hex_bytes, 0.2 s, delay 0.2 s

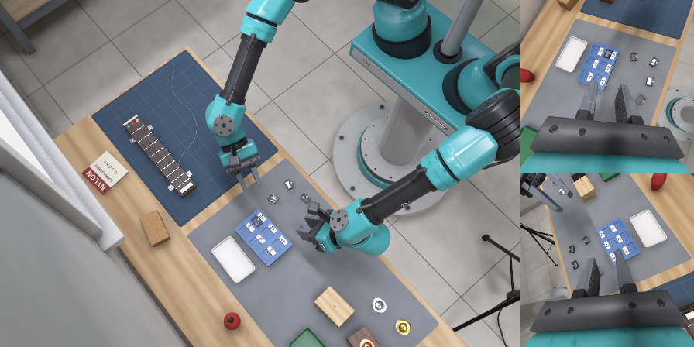R -84 1328 488, 33 62 -71, -92 5 -39, 28. L 61 1338 365, -70 66 28, 55 24 80, 30. Camera 1482, -4 93 36, 100 4 0

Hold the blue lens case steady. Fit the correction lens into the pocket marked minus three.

7DE87C9CC8C973C6FBB4378878A9766BA7EF7FFAE7
